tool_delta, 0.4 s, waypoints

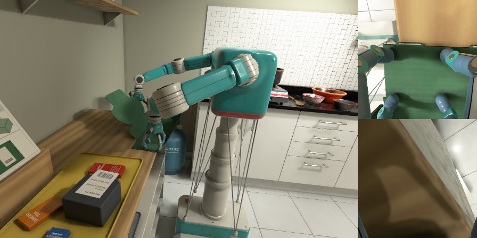R -245 480 1290, 1 99 -17, 100 0 7, 126, tips 0 -101 103, 103 0 101, 0 104 100, -104 0 100. L -88 489 856, 0 100 0, -80 0 -60, 73, tips 0 43 123, 44 0 122, 0 -43 122, -43 0 122. Base. Camera 1303, 3 37 93, 100 -7 0

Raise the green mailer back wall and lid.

R478553459498500487500t500496495i502500497m500502498r497500495 L501500512500501500501t500499500i500500501m500500502r500500501 B500500500
